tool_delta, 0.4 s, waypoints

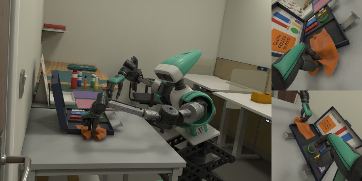R -85 387 1738, -8 99 -11, -64 -14 -75, 44, tips 15 17 124, 24 76 126, 6 77 126, -10 40 66, -21 39 60. L -159 511 1429, -2 100 5, 49 6 -87, 0, tips 15 -35 125, 25 -46 124, 8 -48 126, -9 -41 58, -21 -41 53. Base. Camera 541, 2 19 98, 99 -12 0

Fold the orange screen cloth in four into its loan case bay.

R500500500500500500499t500500500i500499500r500500500l501500499 L499501459t502481493i497506498m498508495r499499498l500499498 B500500500
